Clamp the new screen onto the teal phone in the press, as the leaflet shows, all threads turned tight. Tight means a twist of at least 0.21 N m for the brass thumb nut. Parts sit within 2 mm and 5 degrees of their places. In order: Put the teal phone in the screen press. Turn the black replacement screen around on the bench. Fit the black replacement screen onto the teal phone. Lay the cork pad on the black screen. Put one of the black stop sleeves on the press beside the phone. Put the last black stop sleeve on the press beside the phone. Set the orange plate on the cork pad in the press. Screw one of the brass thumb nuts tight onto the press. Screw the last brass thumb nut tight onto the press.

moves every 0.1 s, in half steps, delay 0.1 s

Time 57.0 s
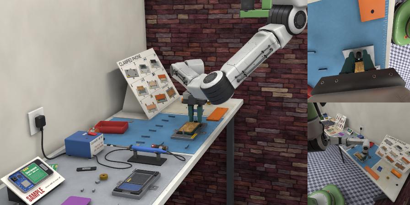C515 R540647705501600500593499463027e554589623

R503444508500508500500
R507426520500518500500e465464516
R515426554502546501500e449454546
R524442588503574499500e440452577
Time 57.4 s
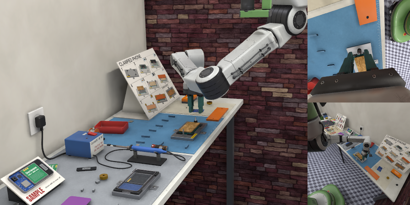C515 R540636707500600500590500457034e550585625

R531466610504592500500e446458601
R533486615504600502500e456466612
R536498618504604502500e466470616
R535500620504604502500e476470618
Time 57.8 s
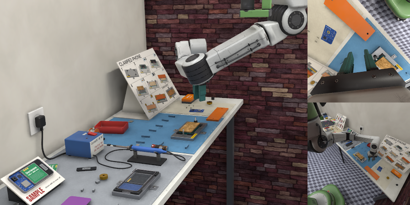C515 R547628730501600502541501409034e539576644

R535500620506604502500e486470619
R535498620507604503500e495472617
R533500620507604503500e504472616
R533500620507604503500e513472616
